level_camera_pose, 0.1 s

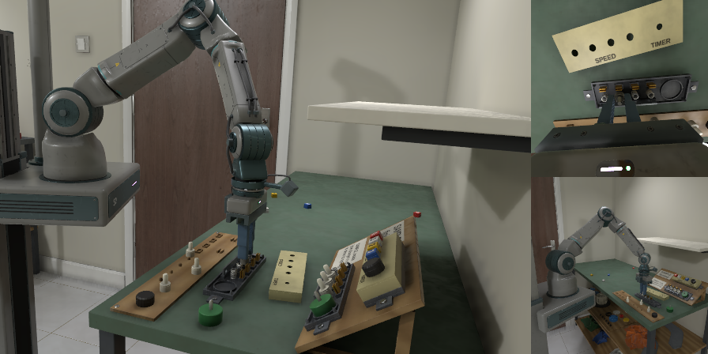R -23 325 809, 0 100 0, -31 0 -95, 18. Base. Camera 1164, 1 20 98, 100 -6 0
R494581452500600500469500405018 B500500500

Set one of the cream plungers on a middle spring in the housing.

R494581452500600500469500405022
